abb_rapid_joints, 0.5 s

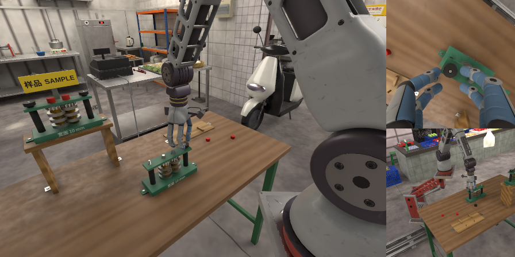R joints 49 31 117 0 31 -123, 581 -369 132, 1 -1 -100, 28 96 0, 36, tips 18 -26 146, 18 26 147, -18 25 146, -18 -25 146. Torso joints 460. Base. Camera 501 223 516, 5 -87 -49, -100 -5 -2
MoveAbsJ [48.8,31.4,116.7,0.2,31.3,-122.7], vmax, fine, tool0;
g_MoveTo 35.9;
Set_thumb [18.3,-26.0,146.4];
Set_index [18.4,25.9,146.6];
Set_middle [-18.4,25.2,146.3];
Set_ring [-18.4,-25.2,146.4];
Set_torso [459.9];
Set_base [0.0,0.0,0.0];

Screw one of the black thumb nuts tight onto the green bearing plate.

MoveAbsJ [47.9,30.6,118.3,0.6,30.6,-168.4], vmax, fine, tool0;
g_MoveTo 35.7;
Set_thumb [18.3,-26.1,146.4];
Set_index [18.4,26.4,146.6];
Set_middle [-18.4,24.8,146.4];
Set_ring [-18.4,-24.6,146.7];
